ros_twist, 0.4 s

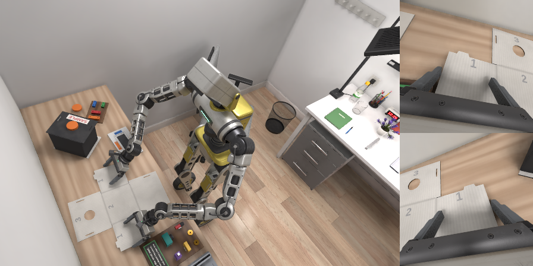R 580 -113 825, 71 0 -71, -5 -100 -4, 110. L 593 237 824, 70 -5 -71, -3 -100 4, 110. Base. Camera 688 622 2141, -42 -46 -78, -85 50 17

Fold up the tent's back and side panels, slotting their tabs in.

right_twist: {linear: {x: 0.002, y: 0.025, z: 0.111}, angular: {x: 0.00, y: 0.10, z: 0.00}}
right_gripper: {position: 0.110}
left_twist: {linear: {x: 0.001, y: -0.026, z: 0.112}, angular: {x: 0.00, y: 0.09, z: 0.00}}
left_gripper: {position: 0.110}
cmd_vel: {linear: {x: 0.000, y: 0.000}, angular: {z: 0.000}}
